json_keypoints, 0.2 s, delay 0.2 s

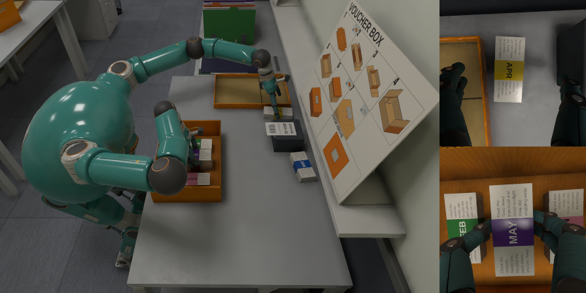R 412 -67 55, 37 2 -93, 2 -100 -1, 48, tips 0 -33 145, 12 32 146, -12 33 146. L 745 226 70, 37 -3 -93, -10 -100 -1, 126, tips 0 79 144, 12 -77 145, -12 -78 144. Base. Camera 516 -806 871, -2 70 -72, 100 1 -1
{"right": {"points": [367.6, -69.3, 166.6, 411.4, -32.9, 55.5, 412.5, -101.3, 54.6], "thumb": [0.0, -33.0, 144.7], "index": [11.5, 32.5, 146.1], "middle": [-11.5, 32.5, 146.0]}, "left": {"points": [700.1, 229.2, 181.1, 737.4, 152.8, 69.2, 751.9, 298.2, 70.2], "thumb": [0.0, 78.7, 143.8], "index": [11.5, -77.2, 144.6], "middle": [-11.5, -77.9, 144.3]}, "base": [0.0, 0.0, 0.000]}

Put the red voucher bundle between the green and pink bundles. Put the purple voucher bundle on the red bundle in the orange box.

{"right": {"points": [368.0, -68.5, 170.7, 411.2, -32.2, 59.2, 412.4, -102.0, 58.7], "thumb": [0.0, -35.0, 144.9], "index": [11.5, 34.1, 146.1], "middle": [-11.5, 34.1, 146.1]}, "left": {"points": [700.1, 229.1, 181.1, 737.3, 152.7, 69.2, 751.9, 298.1, 70.2], "thumb": [0.0, 78.0, 143.8], "index": [11.5, -77.2, 144.5], "middle": [-11.5, -78.0, 144.2]}, "base": [-0.2, -0.2, 0.000]}
